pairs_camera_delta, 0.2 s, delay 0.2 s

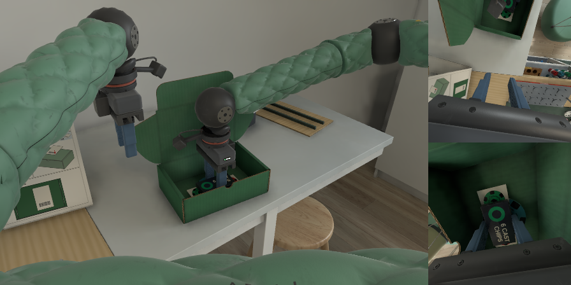R 3 101 865, 0 85 52, -48 -46 75, 47. L -168 4 674, 0 85 52, 49 46 -74, 36. Base. Camera 567, 0 -85 -52

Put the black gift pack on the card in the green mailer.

R: position x=+0 y=+0 z=+0 rotation rx=+0.1 ry=+0.1 rz=-0.1 grip=+11 | L: position x=+0 y=+0 z=+0 | base forward=+0 left=+0 turn_left=+0.0
